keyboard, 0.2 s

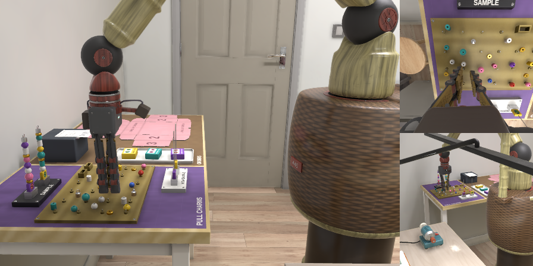R -197 322 725, 0 100 1, -4 -1 100, 18. Base. Camera 368, 0 27 96, 100 -1 0

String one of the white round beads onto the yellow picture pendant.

> a13 s5 e7
